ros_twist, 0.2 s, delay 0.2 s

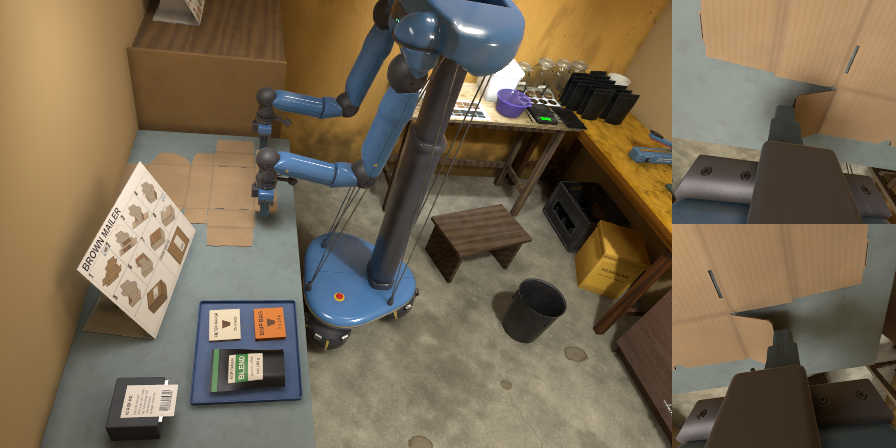R 475 -127 857, 0 -2 -100, 8 -100 2, 0. L 444 253 858, 0 1 -100, 9 -100 -1, 0. Base. Camera 418 1443 1983, -14 -71 -69, -99 4 16

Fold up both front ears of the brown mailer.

right_twist: {linear: {x: -0.003, y: -0.014, z: -0.072}, angular: {x: 0.00, y: 0.00, z: 0.00}}
right_gripper: {position: 0.000}
left_twist: {linear: {x: -0.002, y: 0.018, z: -0.070}, angular: {x: 0.00, y: 0.00, z: 0.00}}
left_gripper: {position: 0.000}
cmd_vel: {linear: {x: 0.000, y: 0.000}, angular: {z: 0.00}}
